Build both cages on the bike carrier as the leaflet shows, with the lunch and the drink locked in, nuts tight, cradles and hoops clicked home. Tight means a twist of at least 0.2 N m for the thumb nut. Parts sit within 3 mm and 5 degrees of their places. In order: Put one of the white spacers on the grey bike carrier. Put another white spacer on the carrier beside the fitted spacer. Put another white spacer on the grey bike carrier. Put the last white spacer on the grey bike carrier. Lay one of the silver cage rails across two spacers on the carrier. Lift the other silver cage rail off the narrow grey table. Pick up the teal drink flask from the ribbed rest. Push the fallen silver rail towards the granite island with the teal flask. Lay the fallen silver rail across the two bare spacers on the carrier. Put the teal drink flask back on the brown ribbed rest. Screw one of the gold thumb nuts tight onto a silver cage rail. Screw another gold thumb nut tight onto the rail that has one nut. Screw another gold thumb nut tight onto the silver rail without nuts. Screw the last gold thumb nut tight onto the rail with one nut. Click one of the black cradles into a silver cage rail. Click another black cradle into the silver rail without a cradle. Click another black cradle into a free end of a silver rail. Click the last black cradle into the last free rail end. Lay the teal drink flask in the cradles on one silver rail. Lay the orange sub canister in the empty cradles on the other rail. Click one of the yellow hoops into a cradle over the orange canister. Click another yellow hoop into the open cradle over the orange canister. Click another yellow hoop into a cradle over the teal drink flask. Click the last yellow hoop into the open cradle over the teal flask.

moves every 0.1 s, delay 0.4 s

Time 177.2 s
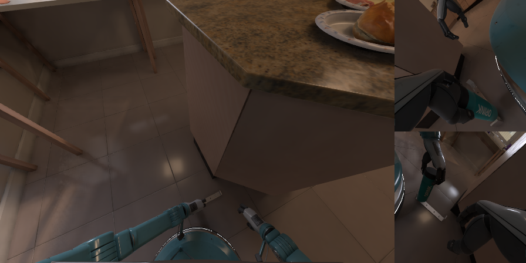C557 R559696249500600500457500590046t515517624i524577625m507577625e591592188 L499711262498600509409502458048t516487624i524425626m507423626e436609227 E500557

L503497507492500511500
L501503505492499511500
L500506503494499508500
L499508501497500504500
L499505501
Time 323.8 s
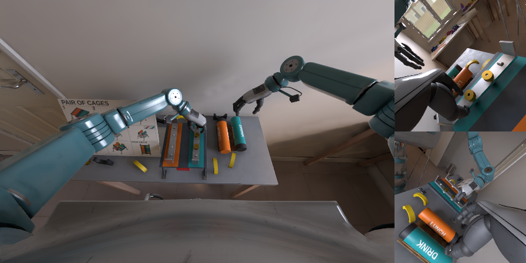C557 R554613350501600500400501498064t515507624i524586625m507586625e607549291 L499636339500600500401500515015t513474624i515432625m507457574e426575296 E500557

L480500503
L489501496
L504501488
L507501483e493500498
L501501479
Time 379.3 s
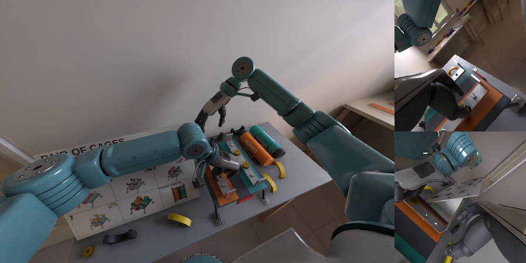C543 R512585348500600500407500463064t515507624i524586625m507586625e582562316 L523607306500600499402500478015t516476624i516434625m506456574e432561277 E479543

L506500517t491495499
L486500506t494491499
L464500495t498492499e465499494
L475500490t502498500
L501500489t503501500
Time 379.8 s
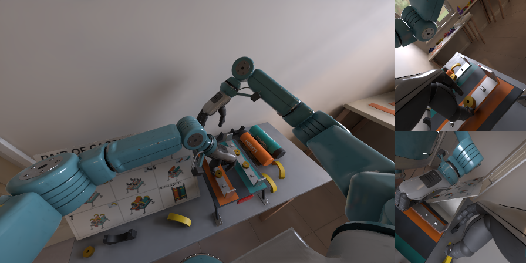C543 R512585348500600500407500463064t515507624i524586625m507586625e583562316 L521607314500600499402500478021t513480625i515431625m506456574e434561278 E479543

L513500486i501501500
L509500480
L497500479t501501500
L494501483i502506499
L515501495i501508499
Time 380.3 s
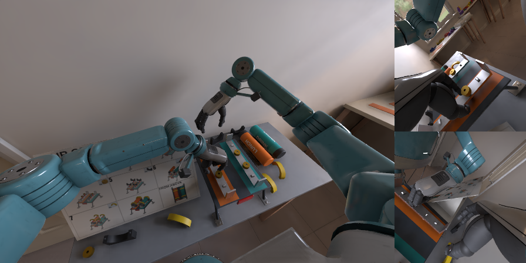C544 R512585348500600500407500463064t515507624i524586625m507586625e582562316 L514607310500600500403500478017t514474624i514428626m506456574e426560276 E479543

L536501506i500507499
L525500510i499501500
L499500511i499498500
L487500514
L491500518t496501500
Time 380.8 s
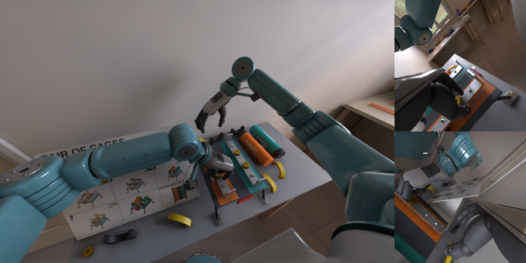C543 R512585348500600500407500463064t515507624i524586625m507586625e583562316 L522607306500600500402500478015t515475624i516433625m506456574e431561277 E479543

L502500520t493499500
L508500518t492495499
L498499508t494491499
L484499499t497492499
L484500497t501498500e484498498
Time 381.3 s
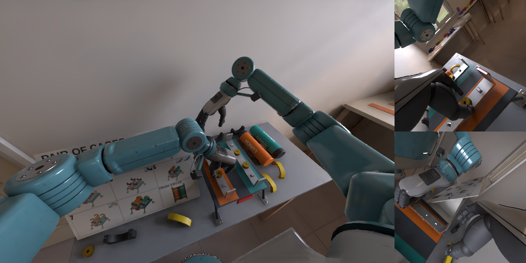C543 R512585348500600500407500463064t515507624i524586625m507586625e583562317 L521607313500600499402500478023t518482625i515431625m506456574e433561278 E479543

R499500500 Lt503501500
L500500500
hold
L499500500
hold
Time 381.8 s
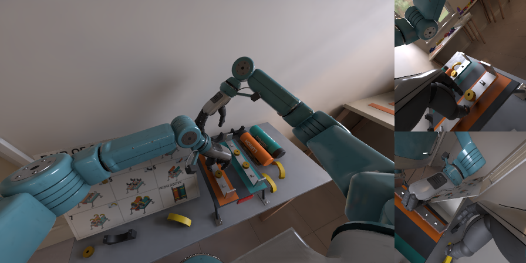C543 R512585348500600500407500463064t515507624i524586625m507586625e583562316 L517607314500600500402500478015t513474624i515431625m506456574e430560277 E479543

L494500499
L482500497
L484500494
L501500491
L512500488
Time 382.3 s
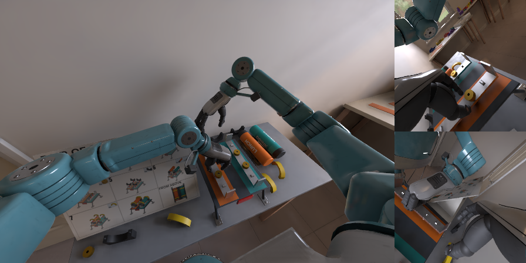C543 R512585348500600500407500463064t515507624i524586625m507586625e582562316 L516607314500600500402500478016t515475624i515431625m506456574e429560277 E479543

L512500483
L503500480i501504500
L493501480i502506500
L502501488i502508499
L528501500i501509499
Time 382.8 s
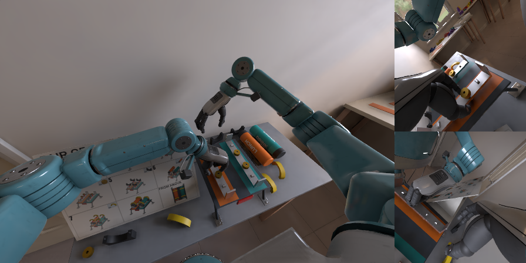C544 R512585348500600500407500463064t515507624i524586625m507586625e582562316 L515607309500600500402500478019t515475624i514427626m506456574e426561276 E479543

L534500508
L512500511i499500500
L491500513i499498500
L488500516
L497500519t494500500i500498500
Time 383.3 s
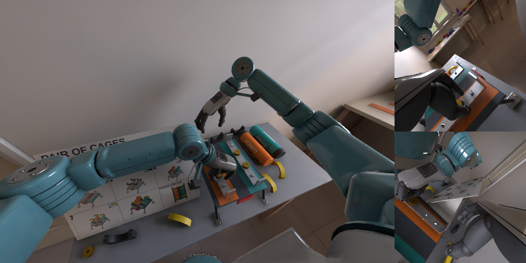C543 R512585348500600500407500463064t515507624i524586625m507586625e582562316 L523607306500600500402500478015t515475624i516434625m506456574e432561277 E479543

L507500520t492498500e513494504
L498500512t492493499
L472499500t496491499
L466500492t500495499
L489500489t502499500
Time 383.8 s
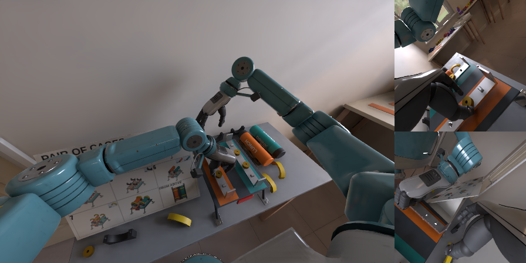C543 R512585348500600500407500463064t515507624i524586625m507586625e583562316 L521607314500600499402500478023t516482625i515432625m506456574e434560278 E479543

L510500487t503501500
L512500483
L503500480i501504500
L492501481i502506500
L502501488i501508499
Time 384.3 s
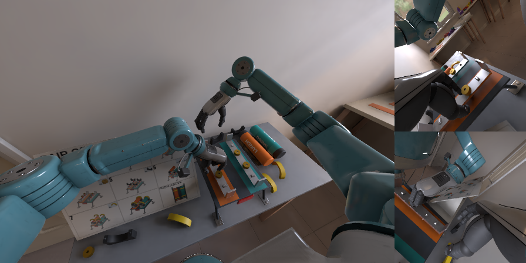C544 R512585348500600500407500463064t515507624i524586625m507586625e582562316 L514607311500600500403500478017t514474624i514428625m506456574e426561276 E479543

L529501500i501510499
L534500508i500505499
L511500511i499499500
L491500513
L489500516
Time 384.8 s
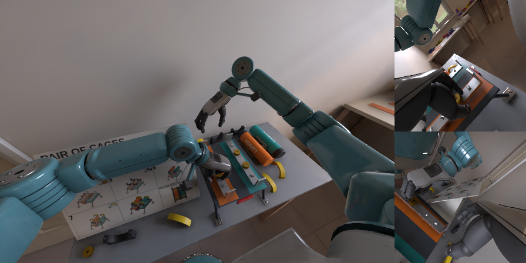C543 R512585348500600500407501463064t515507624i524586625m507586625e583562317 L519607305500600500402500478015t515475624i516433625m506456574e429562276 E479543

L497500519t494501500
L507500520t492498500i500499500
L497500513t492493499e502494502
L472499500t496490499e473497496
L466499492t499494499
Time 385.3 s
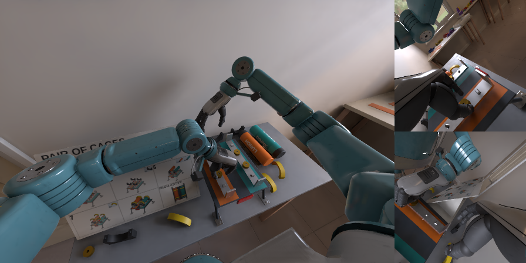C543 R512585348500600500407500463064t515507624i524586625m507586625e583562317 L520607311500600499402500478022t520481625i515432625m506456574e432561277 E479543

L489500489t502499500
L509500488t503501500
L512501483
L504500479i501504500
L493500479
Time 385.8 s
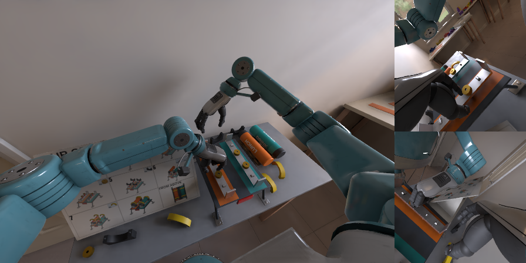C543 R512585348500600500407500463064t515507624i524586625m507586625e583562316 L513607312500600500402501478016t512473624i514429626m506456574e425561276 E479543

L502501489i501508499
L529501501i501509498
L534500508i501505499
L511500510i500499500
L491500512
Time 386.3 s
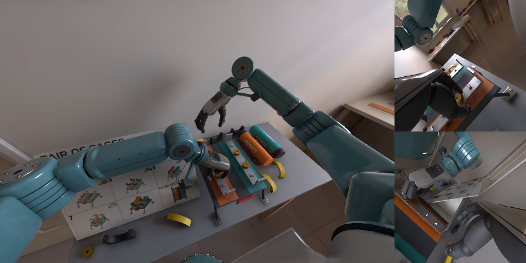C543 R512585348500600500407500463064t515507624i524586625m507586625e583562317 L515607304500600500402500478016t515475624i515430626m506456574e424561275 E479543

L489500516
L496500520t494504501
L503500523t489505501i500499500
L498501520t487504501
L484501512t481500500
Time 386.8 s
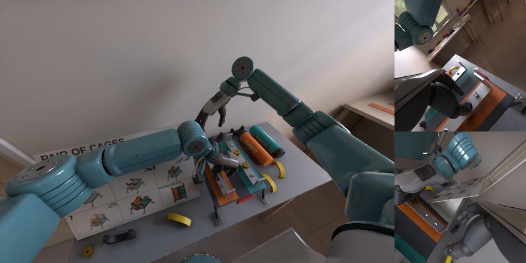C543 R512585348500600500407500463064t515507624i524586625m507586625e582562317 L521607309501600499402500478012t525471624i516433625m506456574e432561277 E479543

L479501504502497501500t476500500i500497500e480496498
L487501495502491501500t473501499
L500500486500482500500t489499499
L502500490500472500500t500499500
L501500497500467500500t505495500i499503500
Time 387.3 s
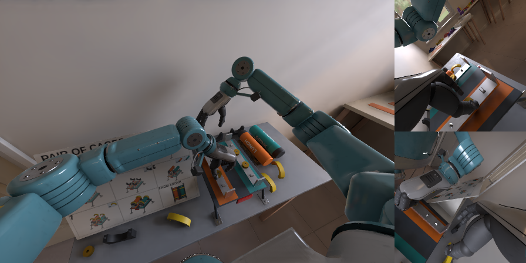C543 R512585348500600500407500463064t515507624i524586625m507586625e582562317 L518607313500600500403500476020t520479625i516431625m506456574e430561277 E479543

L500500500500465499500t506495500
L501499501500472499500t503495500i499504500
L501499500500486500500i500504500
L500500500500496500500t500497500i500504500
Lt500502500i500504500
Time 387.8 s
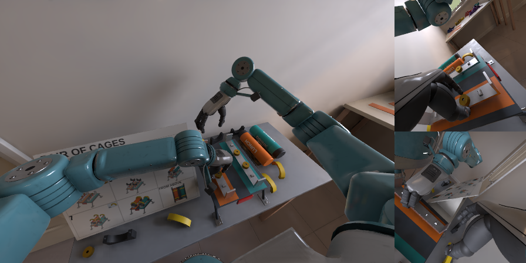C543 R512585348500600500407500463064t515507624i524586625m507586625e582562316 L518607309500600500426500432017t514475624i515431625m506456574e428562276 E479543

Li500505500
L500500500500504500500t501496499i501505499
L500501500500509500500t502483496i503515495m500500498
L499501499500513500500t503471491i505526489m500500497
L500500499500515500500t504466486i506532484
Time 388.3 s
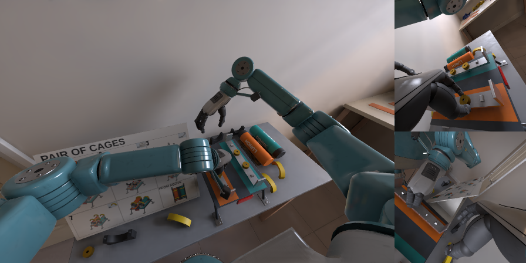C543 R512585348500600500407500463064t515507624i524586625m507586625e582562316 L518607310500600500436500423014t514474624i515435626m506456574e430562276 E479543

L500500500500515500500m500500497
L501500500500515500500i502532484m500500497
L500500501500515500500m500500497
L500500501500515500500m500500497
L500500501500514500500i506531485m500500497
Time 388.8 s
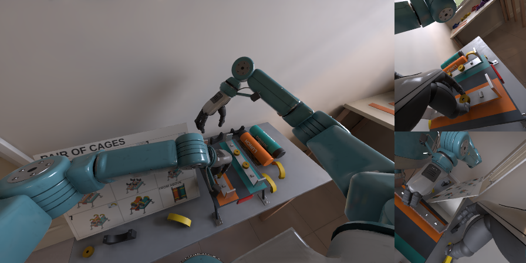C543 R512585348500600500407500463064t515507624i524586625m507586625e582562316 L518607309500600500420500440008t515470624i517437625m506456571e428561276 E479543

L500500500500514500500
L500500500500515500500t500469486m500500497
L500500500500515500500
L500500499500515500500t497469487m500500497
L501500499500515500500
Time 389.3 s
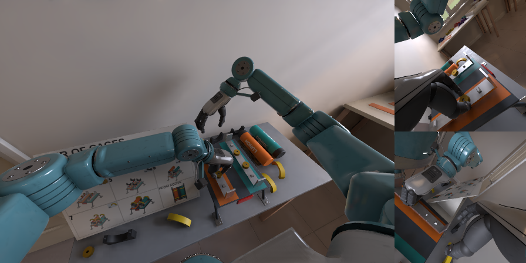C543 R512585348500600500407500463064t515507624i524586625m507586625e582562316 L518607310500600500407500463008t519469624i515437625m507456566e427560277 E479543

L501500499500515500500
L500500499500516500500
L500500499500516500500t494470486i506532484m500499500
L500500499500515500500
L500500499500513500500e509496503
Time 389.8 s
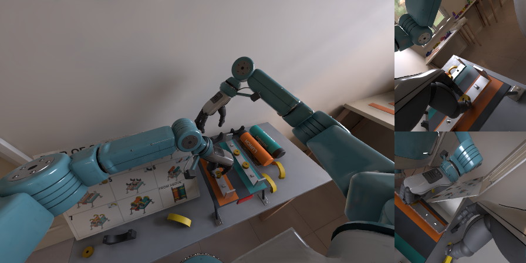C543 R512585348500600500407500463064t515507624i524586625m507586625e582562316 L518607310500600500401500490007t521469623i515437625m507456563e430561277 E479543

L500500499500509500500
L500500500500506501500
L500500500500506500500t493470487e505495502
L500500500500506500500
L500500500500505500500
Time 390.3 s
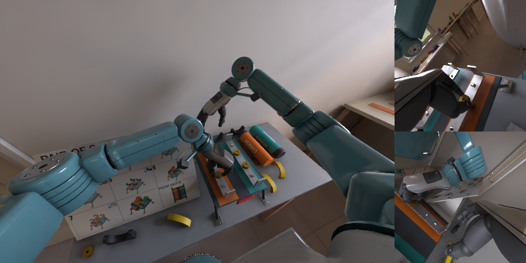C543 R512585348500600500407500463064t515507624i524586625m507586625e582562316 L518607309501600500401501513008t521469623i515437625m507455563e434560278 E479543

L500500500500505500500e504496502
L500500500500506500500t491470487i506533484
L500500500500506501500
L500500500500506501500
L500500500500505500500
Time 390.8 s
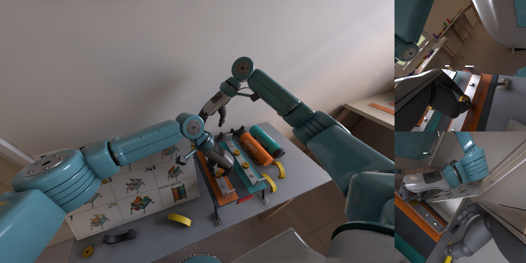C543 R512585348500600500407500463064t515507624i524586625m507586625e582562316 L518607310501600500402501522008t521469623i515437625m507455563e436558279 E479543

L500500500500505500500
L500500500500505500500
Lt490470486i506533483
hold
hold
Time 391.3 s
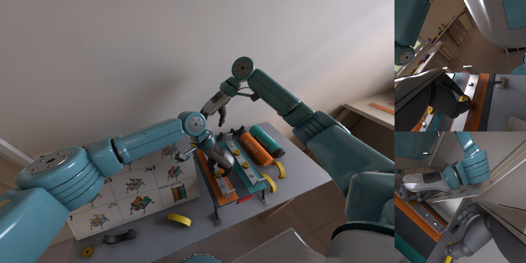C543 R512585348500600500407500463064t515507624i524586625m507586625e582562316 L518607309500600500405500531008t520469623i515437625m507455563e438558279 E479543

L500500500500509500500
L500500500500515500500
L500500500500512500500
hold
L500500499
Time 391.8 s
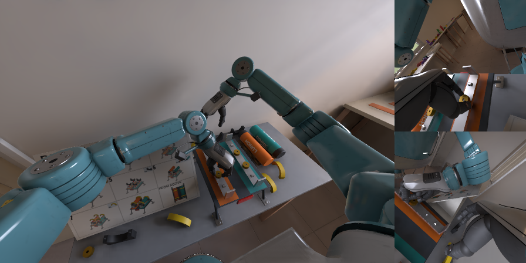C543 R512585348500600500407500463064t515507624i524586625m507586625e583562317 L518607310500600500407500537008t519469623i515437625m507455563e440558279 E479543

Lt490470486
L500500499500502500500
L500500500500509500500
L500500500500515501500
L500500500500512501500
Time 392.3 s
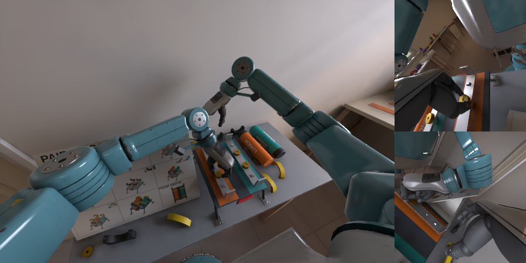C543 R512585348500600500407500463064t515507624i524586625m507586625e582562316 L518607309500600500411500545008t519469623i515437625m507455563e443558279 E479543

hold
hold
Lt496477492i505526489
Lt497492498i502509498
L500499500t500501500i500499500
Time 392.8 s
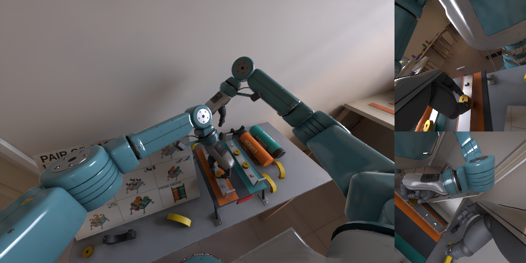C543 R512585348500600500407500463064t515507624i524586625m507586625e582562316 L518607309500600500418500557008t518470623i515437625m507455563e448557279 E479543

Lt499501500
Lt499502500i500498500
Lt499502500i501498500
Lt499505500i501495500m500500502
Lt498505500i500495500m500501505
Lt498504500i500497500m500502507
Lt498502500m500501508
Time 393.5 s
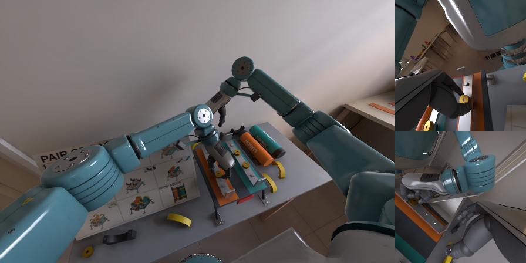C543 R512585348500600500407500463064t515507624i524586625m507586625e582562316 L518607309500600500418500558013t518472624i515434625m507455563e448557279 E479543

hold
Lm500500504
hold
hold
Ri499501500m500499500
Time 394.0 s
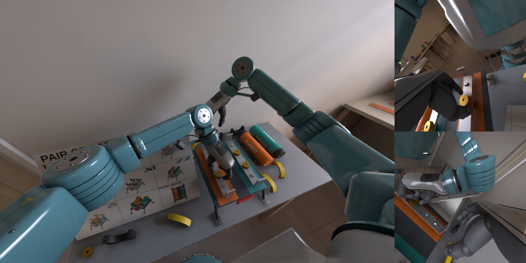C543 R512585348500600500407500463064t515507624i524586625m507586625e582562316 L518607309500600500419500558019t516477624i516430625m507457571e448557279 E479543

Rt500496501i498506501m499489498
Rt500489500i495513500m498467479
Rt500483499i493517499m499461461
Rt500484498i493513498m501470457
Ri496507498
hold
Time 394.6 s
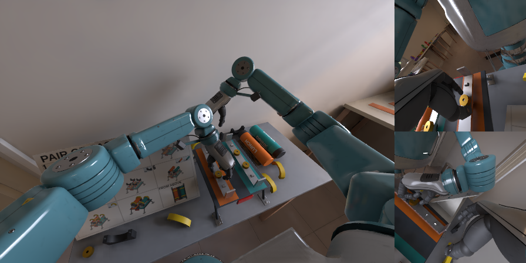C543 R512585348500600500407500463064t515503625i522592626m505573621e582562316 L518607309500600500419500558019t516478624i516430625m507457574e448557279 E479543

Rm500499494
Rm500500495
Rt501505501i500498500 L496495500500498500500
Rt501506502i500493502 L489485500500496500500e480488503
Rt500501500i499499500 L478476500500493500500e467480504
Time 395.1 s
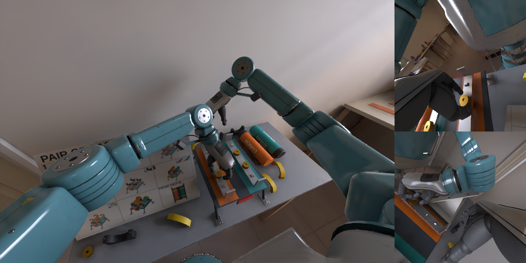C543 R512585348500600500407500463070t515488623i516603625m506543578e582562316 L518607309500600500419500558019t516478624i516430625m507457574e448557279 E479543

Rt500501500i500503499 L466470500500490500500e454481500
R500493500t500507500i500500499 L459468500499488499500e449480496
R499481500t500513500i500494499 L456468501499488500500e450480492
R497466498t500513500i500493499 L456469501500487500500e453482489
R493454496500501500500t500512500 L456469502500487500500e456484486
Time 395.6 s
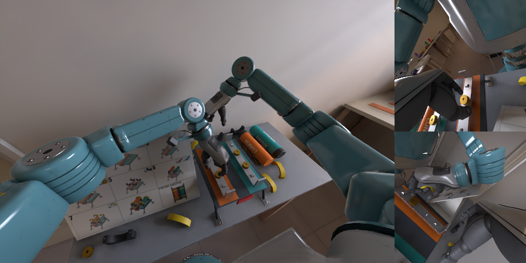C543 R512585348500600500407500463064t515491624i515597626m506543574e582562316 L509598309500600501413499549019t516478624i516430625m507457574e435550280 E479543

R485451492500502500500t500513500i500494499 L455469503499486500500e459484483
R475456485t500513500i500490500 L455470503499485500500e462484481
R465469479500502500500t500511500i500488500 L455470504499485500500e465484479
R457483474500502500500t500503500i500489500 L455470504500485500500
R454495472500502500500t500502500i500495500 L455471505500484500500
